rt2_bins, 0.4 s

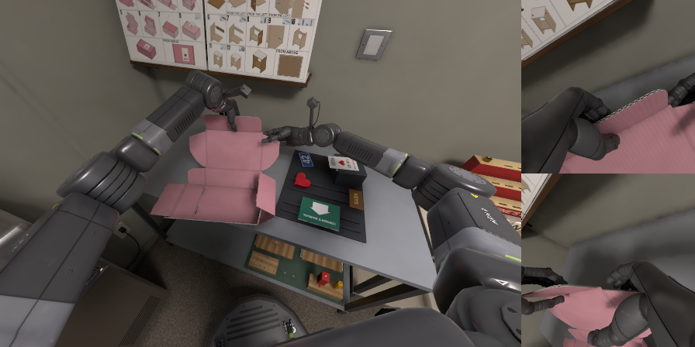R 624 -154 993, 16 95 -26, 89 -25 -39, 80, tips 15 -1 124, 21 94 125, 4 94 125, -12 95 122, -27 96 107. L 682 -49 1020, 5 -16 -99, -96 28 -9, 15, tips 16 -32 124, 21 -63 125, 4 -61 125, -13 -59 122, -27 -63 109. Base. Head -12 44. Camera 95 -19 1381, 67 -15 -73, -21 -98 1

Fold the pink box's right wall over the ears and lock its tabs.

0 128 128 128 128 128 128 44 128 128 128 128 128 128 128 128 128 128 128 128 128 126 128 128 128 128 128 128 128 251 128 124 128 128 133 128 128 133 128 128 132 128 128 133 128 128 128 128 128 128
